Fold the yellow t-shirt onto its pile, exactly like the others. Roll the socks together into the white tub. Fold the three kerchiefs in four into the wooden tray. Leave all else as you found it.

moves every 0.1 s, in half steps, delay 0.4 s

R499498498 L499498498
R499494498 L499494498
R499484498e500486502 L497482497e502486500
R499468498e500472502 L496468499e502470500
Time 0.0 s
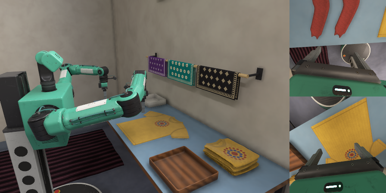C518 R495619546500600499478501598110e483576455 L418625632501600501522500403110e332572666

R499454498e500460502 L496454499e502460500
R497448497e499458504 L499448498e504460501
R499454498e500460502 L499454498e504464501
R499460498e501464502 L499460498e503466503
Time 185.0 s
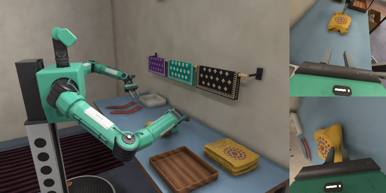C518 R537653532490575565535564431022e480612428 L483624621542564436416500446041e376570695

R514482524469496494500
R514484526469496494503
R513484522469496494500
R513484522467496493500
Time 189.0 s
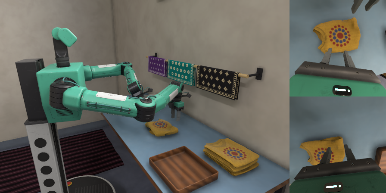C518 R550637542500600500546500411044e499586464 L509633551543590502510497401041e463568639

R492524500 L520524464499474510500
R494530500 L510530476499476510500
R496542501 L504540491499484506500e504522470
R497552503 L500550500
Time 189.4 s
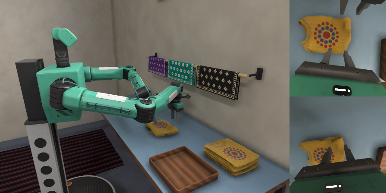C518 R549640541500600500546500411041e499587463 L517638535533594509530498405041e470573619

R497554503 L497554503
R498550501 L495552503
R498538500 L498538501
R498524500500500500497 L498524501
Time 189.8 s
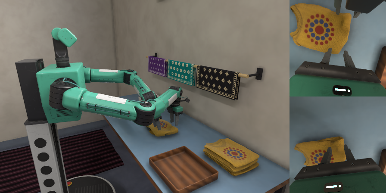C518 R548647541500600500546500411041e498591463 L520645529524596513545501411041e472578608

R498514501500500498496 L498514501500500500497
R498508501 L498510501
R498504501500500500503
hold
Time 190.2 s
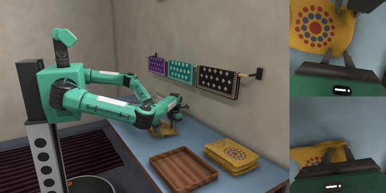C518 R548657541500600500546500411041e497596464 L520656529525596513546500411041e472584607

hold
hold
L498502500498500500503
hold
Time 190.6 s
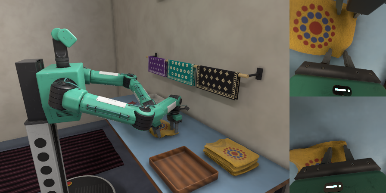C518 R548659541501600500546500411040e497597464 L520658529525596513546500411038e471586607

hold
L498504501500500502497
hold
hold
hold
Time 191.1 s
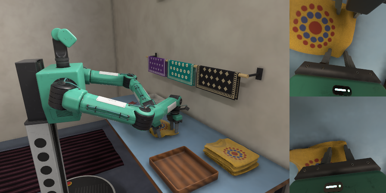C518 R548659541500600500546500411041e497597464 L520658529525596513546500411041e471586607

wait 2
L498502500498500500503
R498500501500500500490 L498502501498500500493
R497500505500500500490 L497502505498500500490
R494500507500500500490 L494502509498500500490
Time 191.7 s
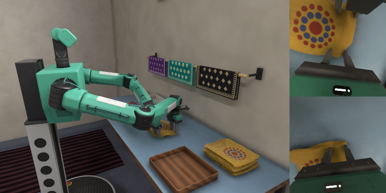C518 R548659541500600500546500411041e497597464 L520658529524596514546501411038e471586607

R494502509500500500494 L494502509498500500493
R494502509500500500490 L494502509498500500490
R493500511 L494502509
R493500511500500500492 L494502509500500502490
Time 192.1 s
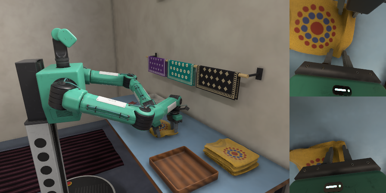C518 R548659542500600500546500411031e497597464 L520658530525596513546501411030e471586607

R493500511 L494504509500500502490
R494502509500500500497 L494502509500500500496
R494502509 L493502511
R494502507
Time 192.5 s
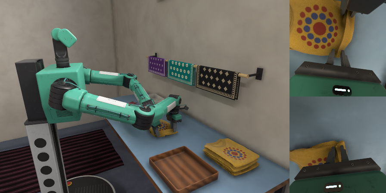C518 R547659543500600500546500411011e497597465 L519658531525596513546500411012e471586609

R495500505 L496504507
hold
L497502505
R497502503
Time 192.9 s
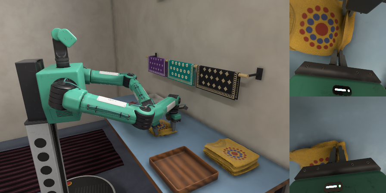C518 R546659545500600500546500411008e497597466 L518658533525596513546500411006e471586611

hold
hold
hold
hold
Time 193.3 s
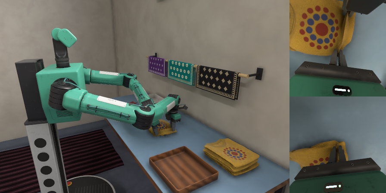C518 R546659545500600500546500411008e497597467 L518658533525596513546500411006e471586611

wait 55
R495482505508500502500 L495486503e502486500
R494462507517500504500 L493468504
R492450508521502505500 L491454504
R489450510523502506500 L488450505
R488448514523500506500 L487450509
R486448513523500506500 L487450509
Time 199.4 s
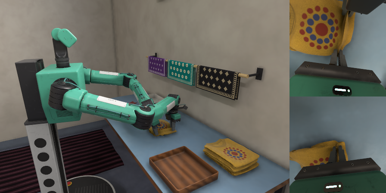C518 R546658546500600502546502411008e497597466 L518657533525596513546500411006e471584612

R483448516523502506500 L484450513501500502500
R480448520525502508500 L480450513503500503500
R476448523525502508500 L475448518e497468520
R471446526527502509500 L471446524504500501500
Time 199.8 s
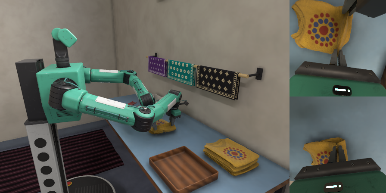C518 R544648548496598518545518412007e497596460 L516647535525596513546500411006e471579614

R466446528527502509500 L468444529505500503500
R464446528525502508500 L464446528505500503500
R463444530525502508500 L463446530503500503500
R461444531527502509500 L462446529503500503500
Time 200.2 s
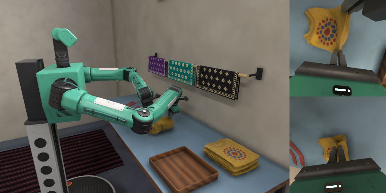C518 R541638551491593535542536416007e496596455 L512637537524596514546502411006e471573618

R462446529527502509500 L462444527505500503500
R462446525525502508500 L461446525e491464518
R463448522525502508500 L463448522504500501500
R463448522524502510500 L463448522504500501500
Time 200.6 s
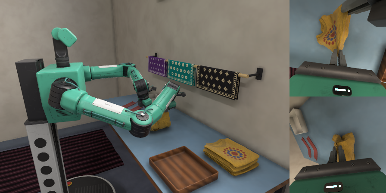C518 R534627557486584552538553424007e494598451 L506626543522596517545505411006e469567624

R464448520522502510500 L464448520505500503500
R462448519522502510500 L464448520e486450513
R462448519522502510500 L463448517503498503500e482434512
R460450519522502510500 L460448519503498503500e482442512
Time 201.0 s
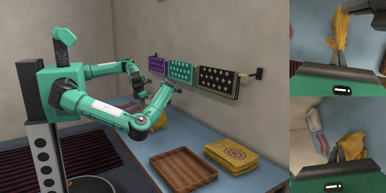C518 R526616563482572567533568435007e493601448 L498615548521596520545509411006e467559629

R461448517522502510500 L461448517503500503500e479436511
R461450517523504508500 L461450517504500501500e477438511
R461450515523504508500 L461450515504500501500e479452509
R459452514522502510500 L459450514503500503500e475448508
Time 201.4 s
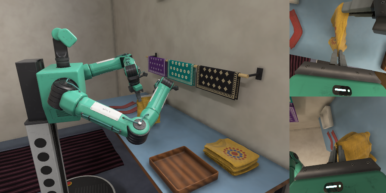C518 R519605567479559578527580446007e491605447 L491604553519595523545512412006e464549632

R459450514522502510500 L459450514503500503500e469436507
R460454512520502509500 L459452514e471448507
R473468508513502505500 L473470510502500500500
R489490503506500501500
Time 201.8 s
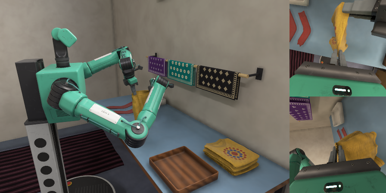C518 R511595570478545587520589459007e489608446 L483594556519595525545515412006e459537634

R500498502
hold
hold
L496496499
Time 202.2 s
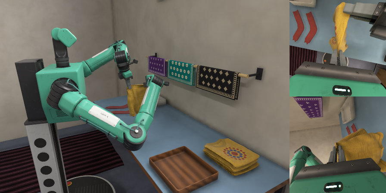C518 R504587572477532592514595471007e487612446 L476585558518595527544517412006e454526636

R495498503
R495498505
hold
hold
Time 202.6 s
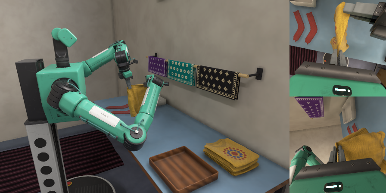C518 R504586573476531592514595472007e487612446 L476585558517595527545517412006e454526636

hold
hold
hold
hold
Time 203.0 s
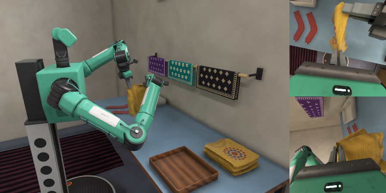C518 R504586573476531592514595472007e487612446 L476585558517595527544517412006e454526636

hold
hold
hold
hold
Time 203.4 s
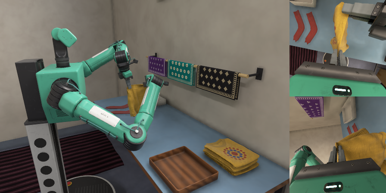C518 R504586573476531592514595472007e487612446 L476585558517595527544517412006e454526636

hold
hold
hold
hold
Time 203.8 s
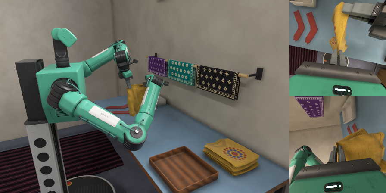C518 R504586573476531592514595472007e487612446 L476585558517595527544517412006e454526636

hold
hold
hold
hold
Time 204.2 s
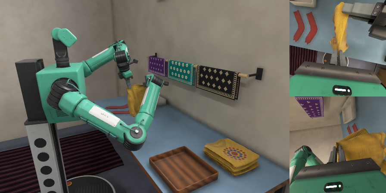C518 R504586573476531592514595472007e487612446 L476585558517595527544517412006e454526636

hold
hold
hold
hold
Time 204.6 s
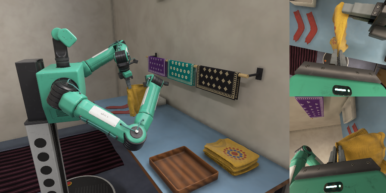C518 R504586573476531592514595472007e487612446 L476585558517595527544517412006e454526636

hold
hold
B502496500
B506490500
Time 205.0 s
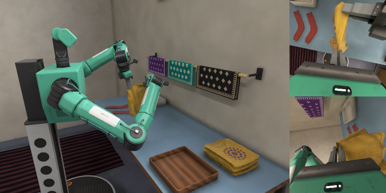C518 R504586573476531592514595472007e487612446 L476585558517595527544517412006e454526636

B510481500
B513474500
B517466500
B521460500
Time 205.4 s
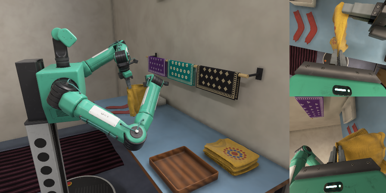C518 R504586573477531592515595472007e488612446 L476585558517595527544517412006e454526635

B524454500
B527449500
B529445500
B531441500
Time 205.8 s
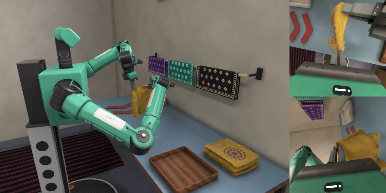C518 R513586563477531592514595472007e495612437 L485585548517595527544517412006e462527627

B532438500
B533436500
B534435501
B534435500
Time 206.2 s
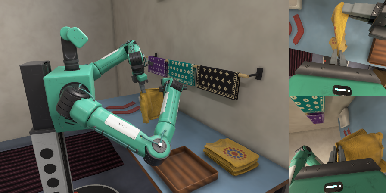C518 R527586546476531592514595472007e511612419 L499585531517595527544517412006e477526608

B533437500
B532439500
B531442500
B529445500
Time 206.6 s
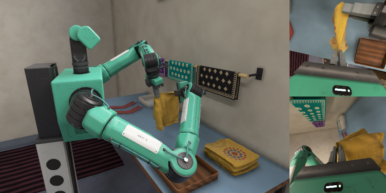C518 R549586520476531592515595472007e530612396 L520585505517595527545517412006e496526586

B526450500
B522456500
B519463500
B516469500
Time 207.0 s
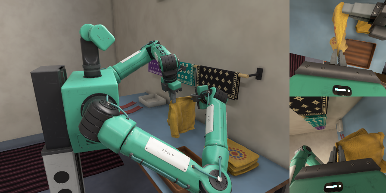C518 R567586498476531592514595472007e549612374 L539585483517595527545517412006e515526563

L495498505 B513476500
B508484500
B504492500
R495498505
